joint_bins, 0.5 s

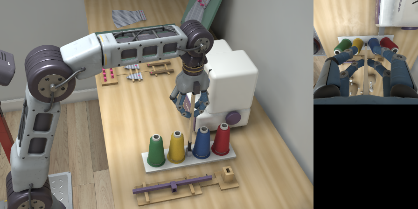R joints -8 14 80 0 86 9, 830 73 196, 0 -1 -100, 100 -1 0, 35, tips 18 -26 147, 18 25 146, -18 9 144, -18 -9 144. Torso joints 151. Camera 560 -707 944, 16 73 -66, 98 -21 -1

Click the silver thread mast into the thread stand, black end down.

128 128 132 128 124 128 72 128 128 128 128 128 128 128 128 128 128 128 128 128
